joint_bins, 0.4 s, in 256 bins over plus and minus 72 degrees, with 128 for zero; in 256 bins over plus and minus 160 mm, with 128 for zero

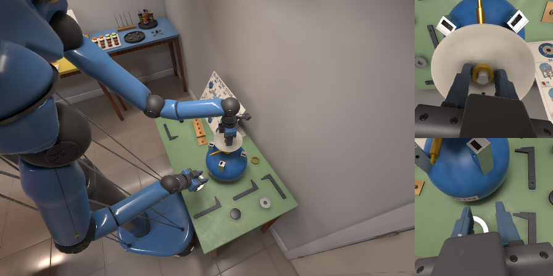R joints -17 -31 106 -1 -29 5, 365 -128 184, 68 21 -70, 24 -97 -5, 36. L joints -29 29 70 0 -100 -166, 541 -43 284, 0 0 -100, 27 96 0, 40. Torso joints 845. Base. Camera 257 -518 1046, 21 56 -80, 92 -40 -4

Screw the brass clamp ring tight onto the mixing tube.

128 128 128 129 128 127 98 128 128 128 128 128 160 123 128 128 128 128
